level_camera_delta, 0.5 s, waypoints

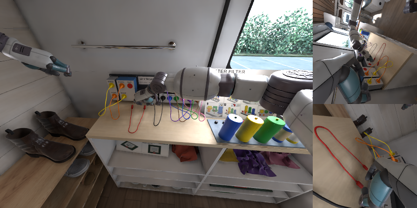R -81 422 589, 8 88 48, -99 2 13, 14, tips 24 34 133, 26 82 135, 9 54 93. L -438 173 481, 5 76 65, -100 0 8, 13, tips 24 -35 133, 26 -82 135, 9 -54 93. Base. Head 0 35. Camera 454, 0 58 81, 100 0 0

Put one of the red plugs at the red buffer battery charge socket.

R497538496463500507501t500500500i500500500m500499500 L500500500500500500501t501500500i500501500m500500500 B500500500
